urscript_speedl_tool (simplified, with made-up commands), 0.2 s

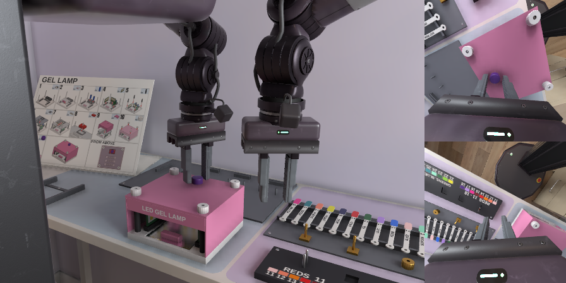R 103 232 535, 0 100 1, -100 0 -3, 27. L -30 268 709, -1 100 -1, -85 -1 -52, 33. Base. Camera 375, 0 27 96, 100 -1 0

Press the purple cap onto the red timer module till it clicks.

right: speedl(in_tool([0.000, 0.000, 0.000, 0.00, 0.00, 0.00]), a=5)
right: rq_move(192)
left: speedl(in_tool([-0.046, 0.017, -0.139, 0.00, 0.00, 0.00]), a=5)
left: rq_move(180)
set_base([0.000, 0.000, 0.00])
